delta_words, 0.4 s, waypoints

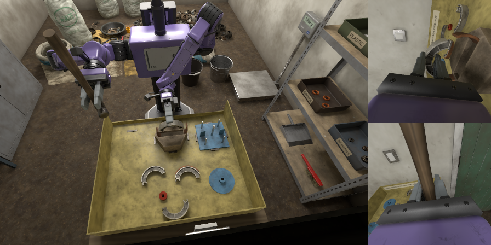R -283 416 348, 14 14 -98, -99 0 -14, 26. L -56 609 413, 14 11 -98, 6 99 12, 24. Base. Camera 756, 0 83 56, 100 0 0

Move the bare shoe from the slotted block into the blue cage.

R up 39 tipaway 0 close 10 L up 39 away 1 tipaway 0 close 24 B500500500
